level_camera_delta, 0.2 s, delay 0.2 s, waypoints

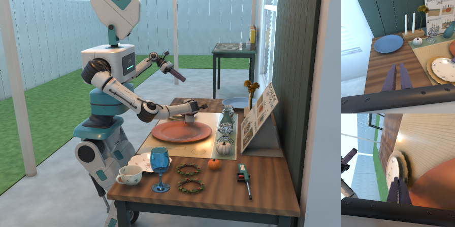R 65 643 1947, -16 46 88, 8 89 -45, 4. L 76 493 2278, 78 57 -26, -31 0 -95, 13. Base. Camera 679, -1 31 95, 100 3 0

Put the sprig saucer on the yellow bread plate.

R500499500501500499509 B500500500
